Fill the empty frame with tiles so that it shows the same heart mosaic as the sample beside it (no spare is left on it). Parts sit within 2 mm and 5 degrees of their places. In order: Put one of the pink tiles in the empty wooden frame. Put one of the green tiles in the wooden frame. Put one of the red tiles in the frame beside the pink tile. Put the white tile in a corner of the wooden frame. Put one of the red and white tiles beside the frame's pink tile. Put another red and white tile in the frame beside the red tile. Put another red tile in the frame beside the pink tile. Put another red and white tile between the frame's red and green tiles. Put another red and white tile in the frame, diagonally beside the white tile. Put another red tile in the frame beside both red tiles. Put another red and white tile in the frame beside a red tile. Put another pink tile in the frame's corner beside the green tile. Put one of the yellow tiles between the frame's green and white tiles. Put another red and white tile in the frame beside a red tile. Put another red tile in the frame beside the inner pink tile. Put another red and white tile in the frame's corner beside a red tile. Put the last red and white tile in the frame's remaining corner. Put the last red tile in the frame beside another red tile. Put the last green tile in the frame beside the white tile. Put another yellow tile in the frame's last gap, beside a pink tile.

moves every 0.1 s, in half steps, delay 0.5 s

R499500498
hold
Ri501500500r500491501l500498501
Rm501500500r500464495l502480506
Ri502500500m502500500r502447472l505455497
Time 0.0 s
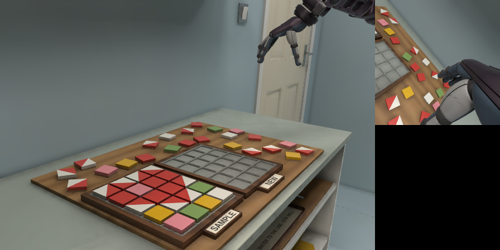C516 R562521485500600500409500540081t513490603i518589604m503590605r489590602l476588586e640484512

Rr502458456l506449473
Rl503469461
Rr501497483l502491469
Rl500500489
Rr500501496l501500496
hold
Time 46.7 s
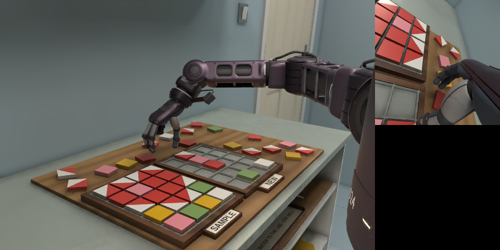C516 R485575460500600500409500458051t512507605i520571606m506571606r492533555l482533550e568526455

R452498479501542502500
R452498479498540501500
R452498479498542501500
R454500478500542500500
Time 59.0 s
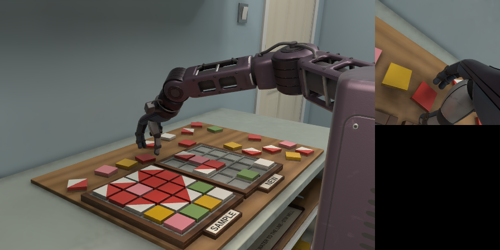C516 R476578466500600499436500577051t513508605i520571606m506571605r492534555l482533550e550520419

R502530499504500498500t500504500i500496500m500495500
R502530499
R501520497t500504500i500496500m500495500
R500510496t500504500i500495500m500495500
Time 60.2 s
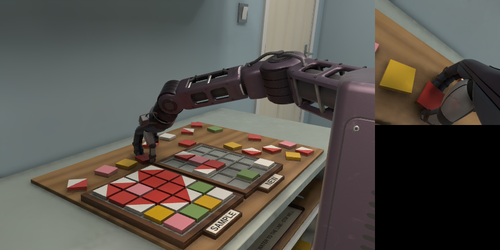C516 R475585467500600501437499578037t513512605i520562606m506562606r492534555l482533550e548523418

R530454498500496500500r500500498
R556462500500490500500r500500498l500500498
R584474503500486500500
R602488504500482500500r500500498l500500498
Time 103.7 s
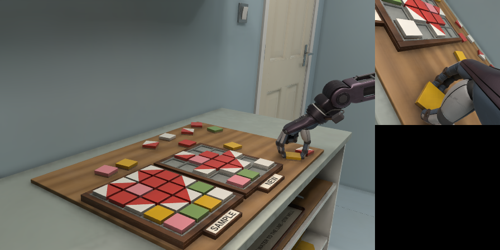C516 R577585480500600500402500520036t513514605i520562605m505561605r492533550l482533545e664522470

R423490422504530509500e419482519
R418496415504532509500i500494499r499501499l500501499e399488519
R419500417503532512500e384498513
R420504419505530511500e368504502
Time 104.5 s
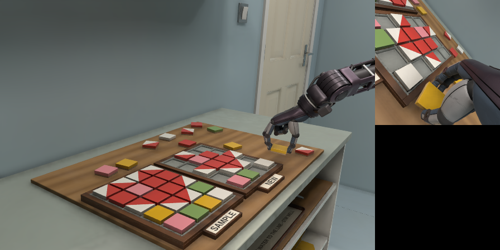C516 R558575462493600505410492543036t513514605i520562605m505561605r492535548l482535543e641517474

hold
hold
R504510498497500499500
R504520500t500510498i499496499m500495498r500501500
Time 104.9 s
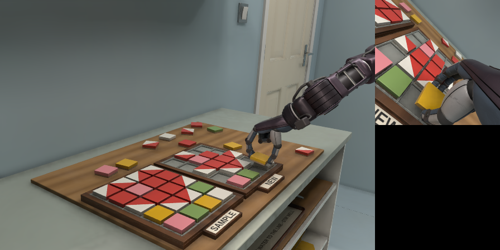C516 R546576449488599509419485557036t513513605i520562605m505561605r491535547l482535543e621518472

R503520501t500503500i500499500m500498500
R500514500t500499500i500501500m500501500r500499500
Rt500497500i500503500m500503500r500499500
Rt500496500i500505500m500505500
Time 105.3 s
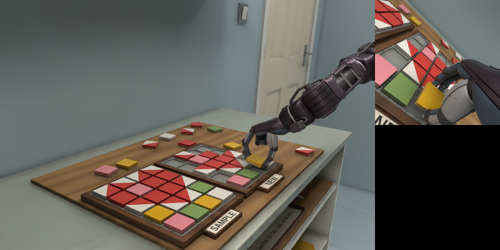C516 R545577448488599509420485558036t513513605i520562605m505561605r491535547l482535543e620518472

Rt500493500i500508500m500509500r500500503l500500502
R501500497t500493500i500506500m500506500r500499503l500499503
Rt500493500r500499506l501498505
hold
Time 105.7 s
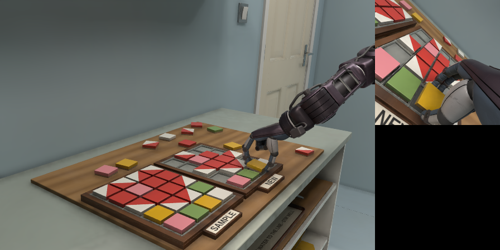C516 R545580449488599508420486558038t513512605i520563606m505563606r491535547l482535543e620520472

Rl500500502
R499496498r500500502l500500501
R499484498l500500501
R503472503t500500499
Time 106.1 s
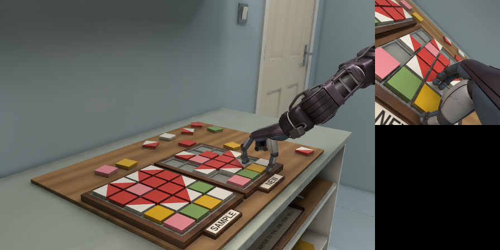C516 R545580449488599508420486558050t513508605i520570605m506571606r491534550l482534545e620520472

R516474513499502498500t500504500r500500501l500500501
R531482528498504496500e544482505
R551490548498506496500e574488510
R565496561498506494500e593498508
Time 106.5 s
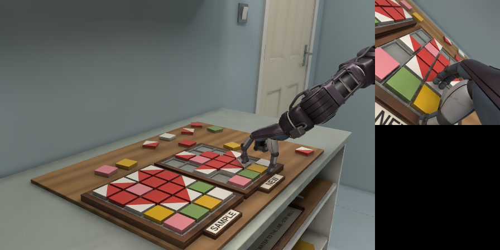C516 R545580449488599508420486558054t513504605i520571605m506571606r491534554l482533549e621519472

R572500567495508493500e599504503
R573500569495508493500e601504496
R573498569496508495500
R573498569496508495500
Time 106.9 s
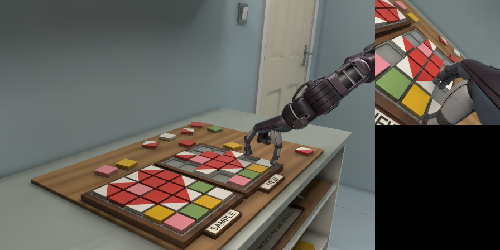C516 R550575453490599508421487560051t513507605i520571605m506571606r492533555l482533550e630516473

R574498571495508493500
R571502570495508493500
R569512566498508494500
R562518558498508494500
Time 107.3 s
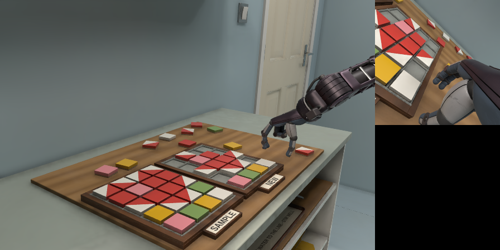C516 R565575467494600505424492564051t513508605i520571605m506571606r492533555l482533550e650518473

R547518545
R530512531498504496500
R514506513499502498500
hold
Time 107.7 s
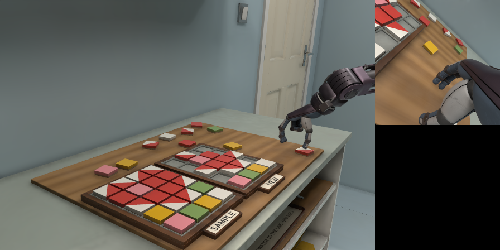C516 R580576482498600501428498569051t513508605i520571605m506571606r492533555l482533550e667522468

R499500498
hold
hold
R497510499
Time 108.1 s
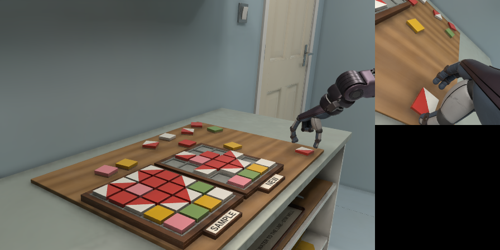C516 R590579491500600500430501571051t513508605i520571605m506571606r492533555l482533550e672524466

R497524497t500502500i500498500m500497500
R497530497t500504500i500495500m500495500
R497524497t500504500m500495500e496498502
R498514496t500504500i500495500m500494500e496496502
Rt500504500i500495500m500494500
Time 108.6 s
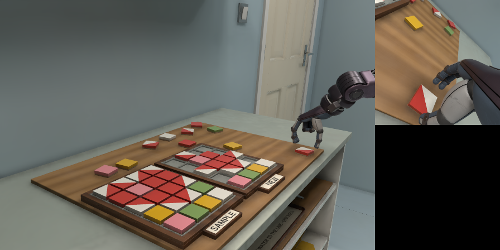C516 R590579491500600500430500571051t513508605i520571605m506571606r492533555l482533550e672524466

R499500498t500504500i500494500m500494500
Rt499500500i500494500m500499500
Rt500502500i499499500m500498499
R499492498t500508499i499498499m500496498r500500499l501500499
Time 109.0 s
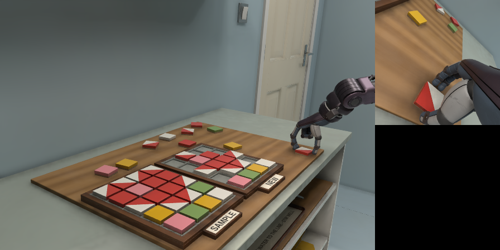C516 R589585491500600500430500571042t513511605i520566605m505566606r492533555l482533550e671524467

R499466498t501514498i499497499m500494498r500500497l501500498
R499440498t501514498i500495499
R499426498t501514498i500494499m499493499l501500498
R499434498r500500498l501500498
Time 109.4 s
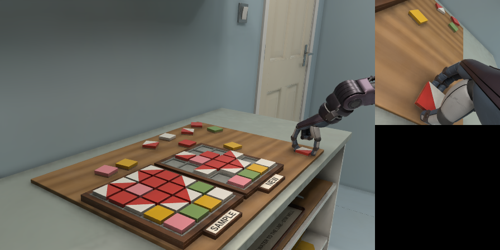C516 R589585491500600500430500571038t513511605i520561606m506562606r492533555l482533550e671524467

R499462498r500500498
R499488498m500493498r500500498l500500498
hold
Rr500500498l500500498
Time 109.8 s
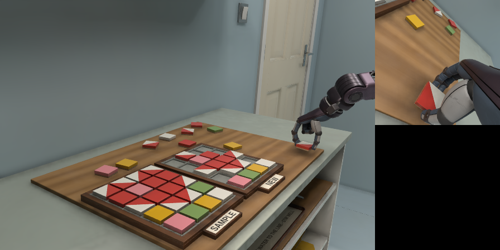C516 R589577491500600500430500571036t513513605i520562605m506561605r492533553l482533548e672522466

hold
B500497504
Rr500501498l500501499 B501490514
B502481526
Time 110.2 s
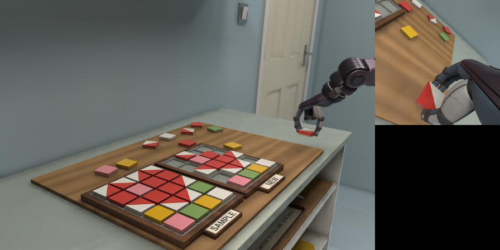C516 R589570491500600500430500571036t513513605i520562605m505561606r492533550l482533545e673522466

B502472538
B503464548
B505457558
Rr500501499l500501499 B506453565
B506449570
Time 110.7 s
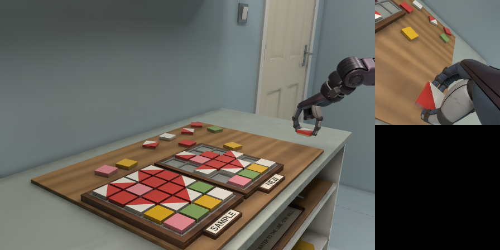C516 R587570492500600500428500569036t513513605i520562605m505561606r492534548l482534544e671522471

B507446574
B507445575
Rr499501500 B507445575
B506448572
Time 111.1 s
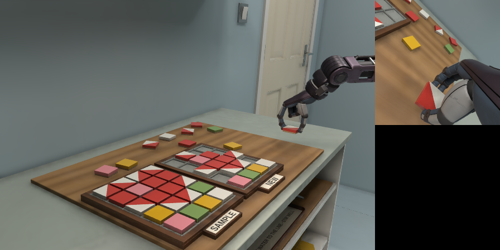C516 R576570499500600500418500557036t513513605i520562605m505561606r492534548l482534543e660522492

B506451567
B505455561
B504462552
B503470542
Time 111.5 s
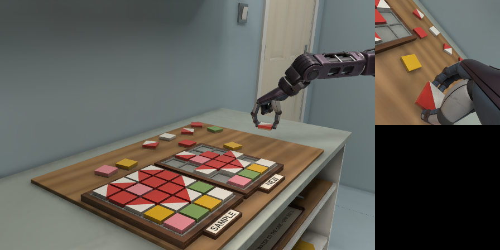C516 R557570504500600500407500537036t513513605i520562605m505561606r492535547l482535542e640522518

B503477532
B501485520
hold
hold
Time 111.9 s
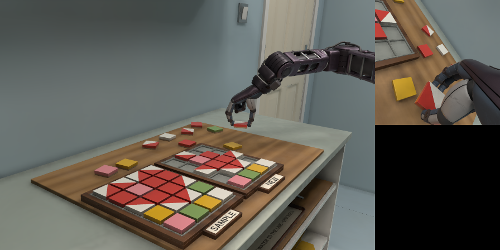C516 R539570506500600500402500518036t513513605i520562605m505561606r491536547l482535542e620522535

hold
hold
hold
R494502492501490502500
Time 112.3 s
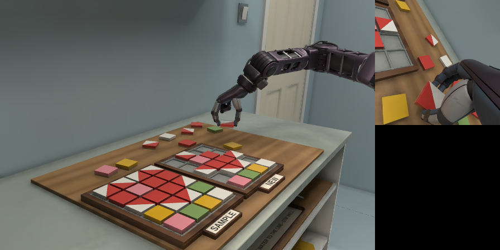C516 R532570505501600500400501509036t513513605i520562605m505561606r491536547l482535542e612522540

R487502479502478504500
R478504468500468504500
R473506462498464505500
R469508459499462507500
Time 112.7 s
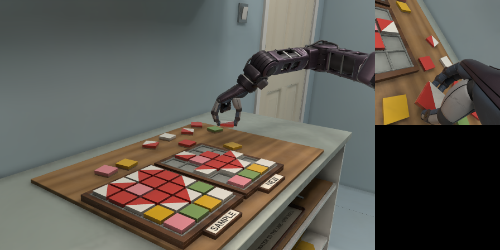C516 R532570505500600500400500509036t513513605i520562605m505561606r491536547l482535542e612522540

R469508457499460507500
R466508456498458505500
R466506456498460505500
R469508457498460505500
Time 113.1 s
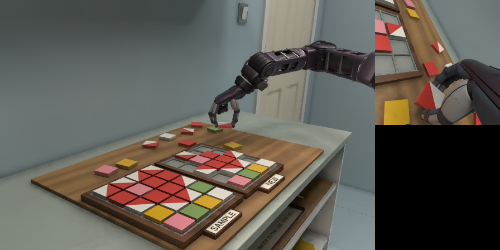C516 R529571501498600500400498493036t513513605i520562605m505561606r491536547l482535542e609521539

R469508457499460507500
R466508456496460506500
R466508456496460506500
R469508457496458506500
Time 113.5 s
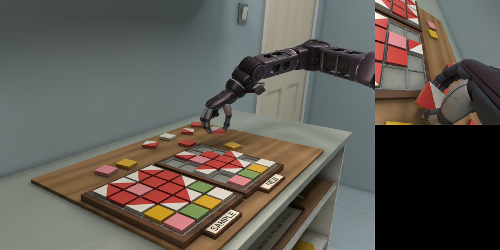C516 R522573492494600497407494464036t513513605i520562605m505561606r491536547l482535542e601520536

R473506462496460506500e456514473
R479504470497466503500
R484502478497476503500
R493500488499486503500
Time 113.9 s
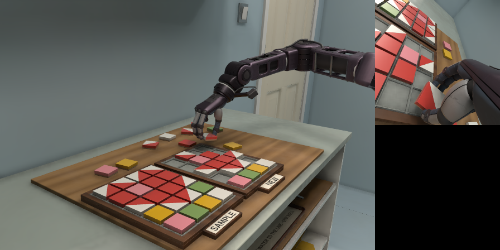C516 R514575483492599493421490440036t513513605i520562605m505561606r491536547l482535542e591521531

R500500496
hold
hold
hold
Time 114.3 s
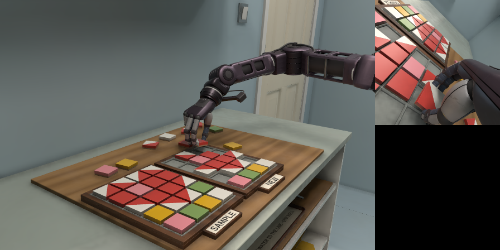C516 R509576476492599489440486422036t513513605i520562605m505561606r491536547l482535542e584525527

R503508497
R502518495t500510498i499495499m500495498
R503520497t500503500i500498500m500498500
R501512497t500499500i500501500m500501500
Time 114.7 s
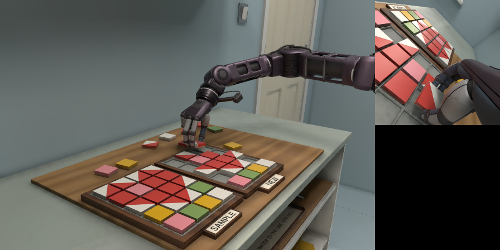C516 R508577475491599488443485419036t513513605i520562605m505561606r491536547l482535542e583525526

R501504497t500497500i500503500m500503500
Rt500496500i500505500m500505500
R502500499499500498500t500494500i500508500m500509500r500500503l501498502
Rt500497500i500506500m500507500r500499503l500498505
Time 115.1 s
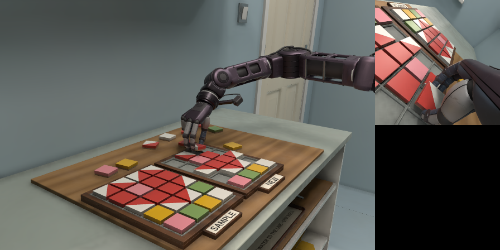C516 R508580475491599488443485419036t513513605i520562605m505561606r491536547l482535542e583526526

Rt500499500r500498506l500499503
Rt500501500r500500503l500500505
R501490497r500500503
R501476497
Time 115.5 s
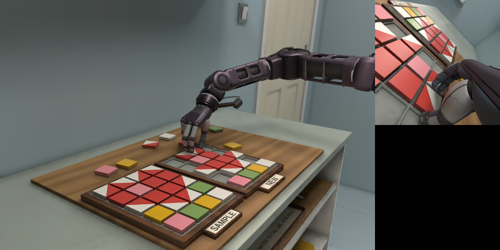C516 R508580475491599488443485419047t513508605i520567605m505567606r491536548l482535543e583527526

R501470506502500499500m500499500r500500502
R498474520504500498500
R492484543507498497500
R485494563510496493500r500499501
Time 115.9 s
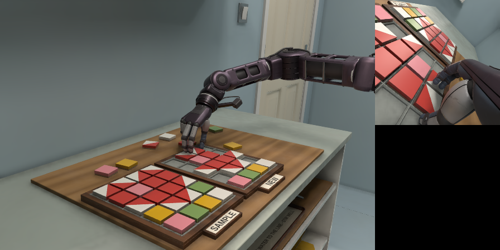C516 R508580475492599487443485419051t513507605i520570605m505571606r491535553l482533549e583527526

R484504574512496493500
R485516576512496493500e484502487
R487518566510498493500
R490514548508498494500
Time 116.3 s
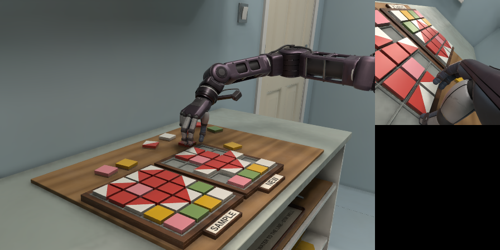C516 R507575480493599490443488419050t513508605i520570605m505570606r491535555l482533550e583525526

R495510528
hold
R501498502
hold
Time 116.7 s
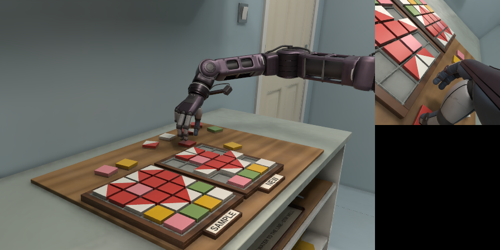C516 R504578496499600497445497417050t513508605i520570605m505570606r491534555l482533550e580526524

hold
hold
hold
hold
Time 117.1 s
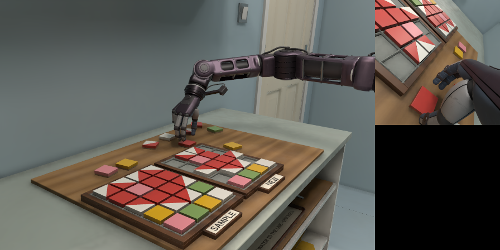C516 R503579499500600499445500416050t513508605i520570605m505570606r491534555l482533550e579527523

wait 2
R501512497
R501528497503500501500t500505500i500495500m500494500
R499530498
R501520497i500495500m500494499
R501508497t500504500i500495500m500494499
Rt500504500i500495500m500494500
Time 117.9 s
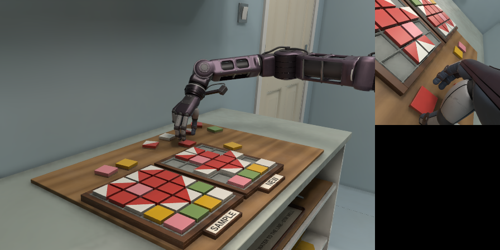C516 R503580500500600499445500416050t513508605i520570605m505570606r491534555l482533550e579527523

R501500497t500499500i500495500m499500500
Rt500502500i500499500m500499500
Rt500508499i499498500m500497499r500500499
Rt501513498i499496499m500494498r500500497l501500498
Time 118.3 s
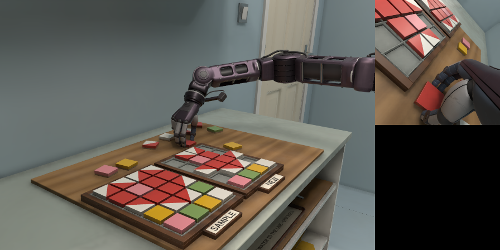C516 R503585500500600500445500416039t513512605i520564605m505563605r491534555l482533550e578529522

R504496498t501513498i499495499
R503480497t501514498i500493499m500493498
R502462495r500500498l500500498
R502452480r500500498
R502456460502500499500r500500498l500500498e497472497
R501468432505502496500e489472489
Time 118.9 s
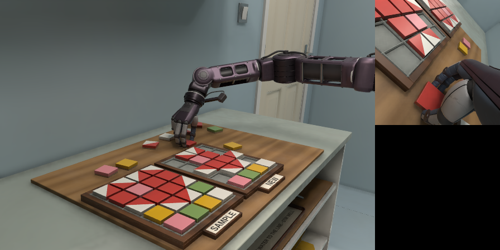C516 R503585499500600500445500416036t513514605i520562605m505562605r491534554l482533548e579529522

R500482409505502496500r500500498l501501498e481476482
R500492398506504498500e476476475
R502496397506504498500
R503498394507504495500r500501498l500501499
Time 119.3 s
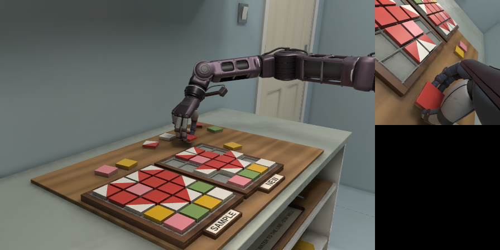C516 R503578497500600501445500416036t513514605i520562606m506562605r492533551l482533546e579525523

R502498397505502496500
R503502399505502496500
R502506408506502498500e465480450
R502508428504502498500e473482457
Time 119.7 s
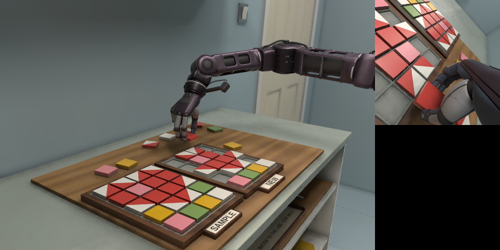C516 R503575479502600504443505418036t513514605i520562606m506562605r492533549l482534544e574520518

R501506447502502499500r500501499l500500499e480492467
R502502473e492500486
R502498490e499502498
hold
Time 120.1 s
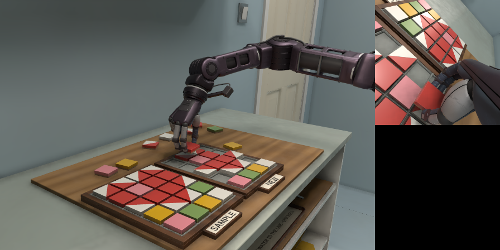C516 R503575458506599508442510419036t513514605i520562606m506562605r492534548l482535543e566516508

hold
hold
R502512499
R502524499t501510499i499495499m500495499r500501500
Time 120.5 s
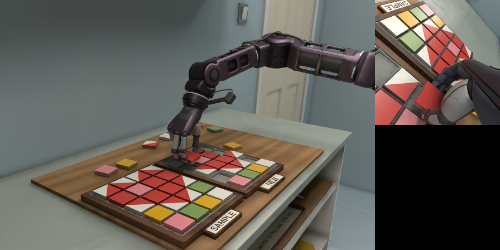C516 R503576449507599510441512420036t513514605i520562606m506562605r492535547l482535543e564515503

R502522499t500503500i500498500m500498500
R502512499502500499500t500499500i500501500m500501500r500499500
R502504499t500497500i500503500m500503500r500499500
R502500499500500500500t500495500i500505500m500505500
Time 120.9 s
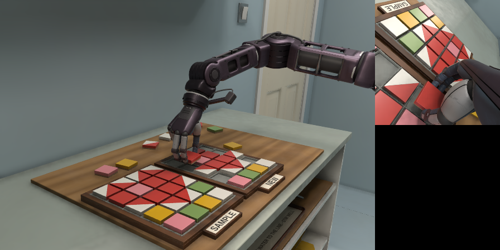C516 R503576449507599510441512420036t513514605i520562606m506562605r492535547l482535542e564516503

Rt500494500i500508500m500508500r500500503l500499503
Rt500497500m500506500r500499503
Ri500503500r500499506l500498505
R501492497t500501500l500499502
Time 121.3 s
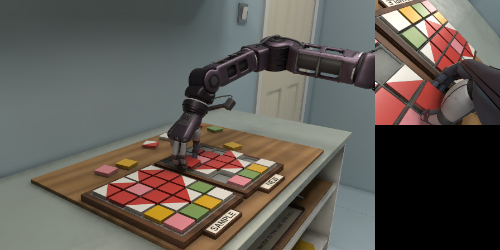C516 R503580449507599510441513420039t513512605i520563606m506563605r492535547l482535542e563518503

R501478497r500500502l500500501
R498470505500508500500r500500503l501500503
R492474517498522501500
R483484531497532503500l500500501
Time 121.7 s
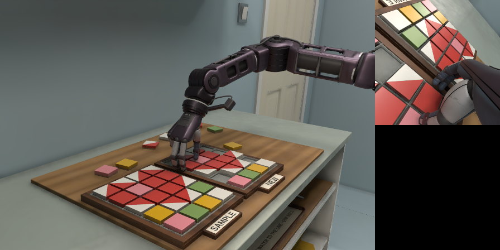C516 R503580449507599510441512420051t513507605i520571606m506570605r492534550l482534545e564518503

R472492547497538503500l500500501
R466496558497540503500e509490511
R464498563497540503500e508490509
R464498563500540504500
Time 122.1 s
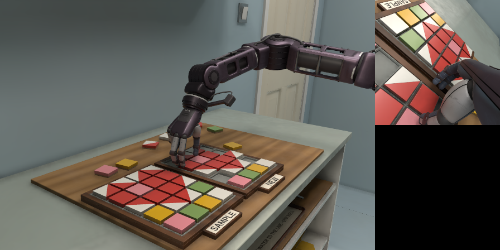C516 R503576450508599509438512422050t513508605i520571606m506571605r492534554l482533549e564515504

R464498563500542504500
R463498561500542504500
R463498561500540504500
R463500561500540504500
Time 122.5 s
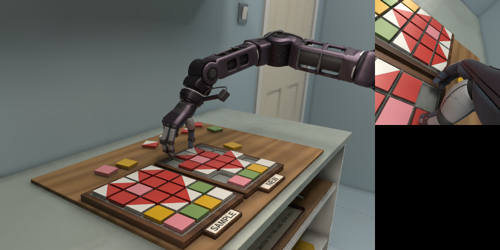C516 R496575461508600505419509441050t513508605i520571606m506571605r492534556l482533550e567513507

R462504564501540506500
R463508561501540506500
R466512558501540506500
R471514549501538506500
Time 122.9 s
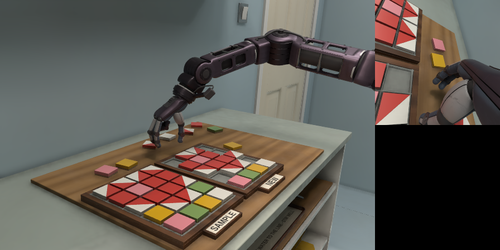C516 R488575474506600502406506468050t513508605i520571606m506571605r492534556l482533550e567513507

R479512537502534504500
R487506521502526504500
hold
hold
